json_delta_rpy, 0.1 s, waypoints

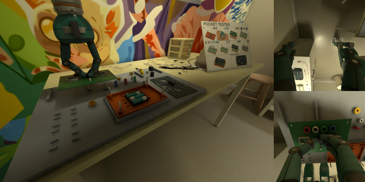R 511 -63 96, 1 0 -100, 0 -100 0, 4, tips 0 -11 145, 12 10 146, -12 9 146. L 338 506 386, 0 0 -100, 0 -100 0, 126, tips 0 75 145, 12 -74 147, -12 -74 147. Base. Head -31 31. Camera 174 -47 206, 73 -44 -51, -52 -86 0

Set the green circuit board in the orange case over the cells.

{"right": {"position": {"x": -42.6, "y": -43.3, "z": 7.0}, "rotation": {"roll": -0.3, "pitch": 0.4, "yaw": -0.3}, "grip": 0.00, "thumb": {"thumb_x": 0.0, "thumb_y": 14.7, "thumb_z": -7.0}, "index": {"index_x": 0.0, "index_y": -12.0, "index_z": -5.3}, "middle": {"middle_x": 0.0, "middle_y": -11.3, "middle_z": -4.9}}, "left": {"position": {"x": -0.2, "y": 0.3, "z": 0.3}, "rotation": {"roll": 0.1, "pitch": 0.0, "yaw": 0.0}}, "base": {"forward": 0.0, "left": 0.3, "turn_left": 0.0}, "head": {"pan": 0.1, "tilt": 0.0}}
